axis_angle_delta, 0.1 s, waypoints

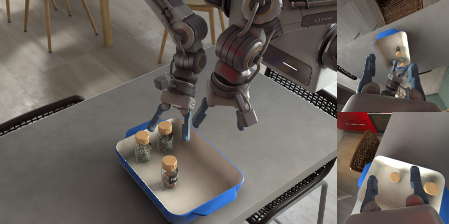R 376 -16 174, 64 34 -69, 47 -88 0, 72. L 376 147 314, 2 -15 -99, 81 -58 11, 72. Camera 862 628 893, -47 -62 -63, -79 61 -1

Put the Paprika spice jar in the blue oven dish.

right position: 0.0 -0.1 0.4; rotation: -0.74 0.57 -0.36 0.4
left position: 0.0 0.0 0.0
